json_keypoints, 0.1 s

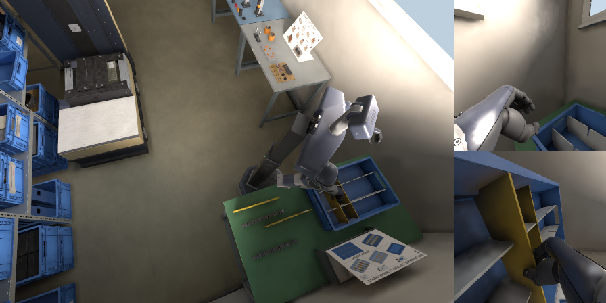R 405 -70 920, 43 -37 -82, 52 85 -11, 0, tips 14 38 125, 20 55 126, 4 53 124, -13 48 121, -28 50 110. L 468 366 1143, 59 -41 -69, -79 -44 -41, 25, tips 15 -27 124, 21 -67 125, 4 -67 125, -12 -67 122, -28 -70 109. Base. Camera -294 -703 2326, -11 38 -92, 89 45 8
{"right": {"points": [353.7, -26.3, 1018.5, 399.8, -79.1, 920.7, 410.5, -61.9, 918.5], "thumb": [14.2, 38.5, 125.1], "index": [20.4, 54.9, 126.2], "middle": [3.7, 52.8, 124.4], "ring": [-12.8, 48.1, 121.4], "little": [-27.6, 50.2, 109.7]}, "left": {"points": [397.4, 414.8, 1226.1, 450.6, 355.6, 1133.5, 486.2, 375.5, 1152.0], "thumb": [15.1, -27.1, 124.1], "index": [21.0, -66.8, 125.5], "middle": [4.1, -66.9, 125.4], "ring": [-12.5, -67.4, 121.7], "little": [-27.7, -69.7, 109.3]}, "base": [0.0, 0.0, 0.000]}

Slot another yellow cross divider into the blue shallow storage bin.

{"right": {"points": [353.5, -25.7, 1014.0, 399.9, -78.4, 916.2, 410.3, -61.5, 914.1], "thumb": [13.6, 55.1, 119.1], "index": [19.7, 43.3, 122.3], "middle": [3.8, 51.6, 123.9], "ring": [-12.0, 44.9, 119.8]}, "left": {"points": [397.4, 414.5, 1226.1, 450.7, 355.4, 1133.5, 486.2, 375.2, 1152.1]}}
